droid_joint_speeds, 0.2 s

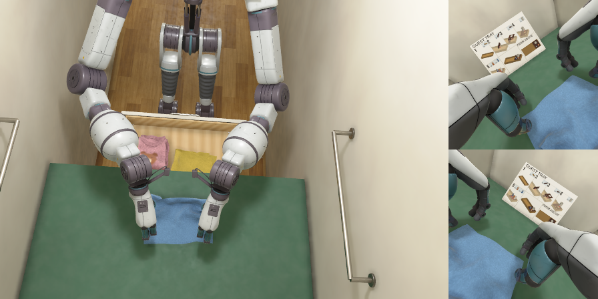R joints 46 23 -41 83 25 -66 30, 796 -94 888, 2 5 -100, 99 14 2, 36, tips 22 29 153, 30 86 154, 6 86 154. L joints 41 18 -32 84 21 -69 23, 796 101 889, 1 -5 -100, -99 13 -2, 37, tips 21 -29 154, 30 -86 155, 6 -87 154. Torso joints 569. Base. Camera 1249 18 2385, -46 9 -88, -2 99 11

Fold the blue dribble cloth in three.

[0.08, -0.12, -0.04, -0.21, -0.24, 0.04, 0.10, 0.69, 0.000, 0.000, 0.000, 0.000, 0.000, 0.000, 0.000, 0.000, 0.000, 0.11, -0.11, -0.05, -0.24, -0.23, 0.06, 0.09, 0.69, 0.000, 0.000, 0.000, 0.000, 0.000, 0.000, 0.000, 0.000, 0.000, 0.000, 0.000, 0.000, 0.00]
